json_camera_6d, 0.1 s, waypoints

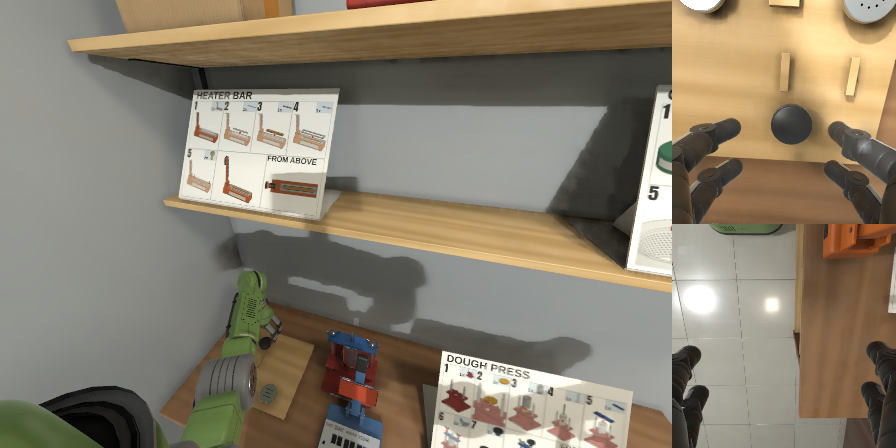R 611 601 227, 0 87 49, 29 -47 83, 126, tips 18 -74 147, 18 74 147, -18 74 147, -18 -74 147. L -268 411 841, 1 87 48, -96 -13 24, 68, tips 18 42 147, 18 -42 147, -18 -43 147, -18 43 147. Base. Camera 869, 0 -87 -49
{"right": {"position": [0.611, 0.601, 0.227], "rotation": [-0.958, -0.142, 0.250, 0.287, -0.472, 0.833], "gripper": 0.126, "thumb": [0.018, -0.074, 0.147], "index": [0.018, 0.074, 0.147], "middle": [-0.018, 0.074, 0.147], "ring": [-0.018, -0.074, 0.147]}, "left": {"position": [-0.268, 0.411, 0.841], "rotation": [-0.272, 0.468, -0.841, -0.962, -0.126, 0.241], "gripper": 0.068, "thumb": [0.018, 0.042, 0.147], "index": [0.018, -0.042, 0.147], "middle": [-0.018, -0.043, 0.147], "ring": [-0.018, 0.043, 0.147]}, "base": [0.000, 0.000, 0.000]}

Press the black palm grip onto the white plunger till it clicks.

{"right": {"position": [0.611, 0.601, 0.227], "rotation": [-0.958, -0.142, 0.249, 0.287, -0.469, 0.835], "gripper": 0.126, "thumb": [0.018, -0.074, 0.147], "index": [0.018, 0.074, 0.147], "middle": [-0.018, 0.074, 0.147], "ring": [-0.018, -0.074, 0.147]}, "left": {"position": [-0.277, 0.416, 0.848], "rotation": [-0.275, 0.476, -0.835, -0.961, -0.136, 0.239], "gripper": 0.069, "thumb": [0.018, 0.042, 0.147], "index": [0.018, -0.042, 0.147], "middle": [-0.018, -0.042, 0.147], "ring": [-0.018, 0.042, 0.147]}, "base": [0.000, 0.000, 0.000]}
